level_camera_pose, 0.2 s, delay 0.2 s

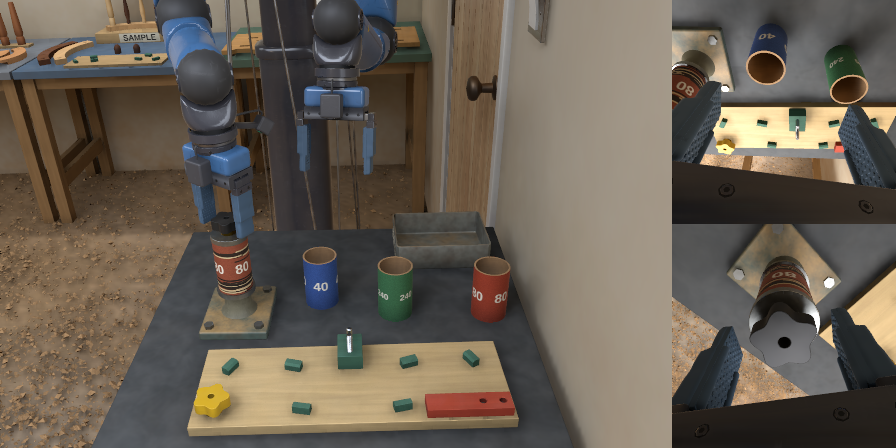R -189 457 854, 0 100 0, 79 0 -61, 72. L -17 410 942, -5 97 -24, 98 0 -22, 94. Base. Camera 640, -2 48 88, 100 4 0
R453614463500600500579500439072 L496602485495597476598500478094 B500500500

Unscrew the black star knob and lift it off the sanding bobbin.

R453616463500600500579500439072
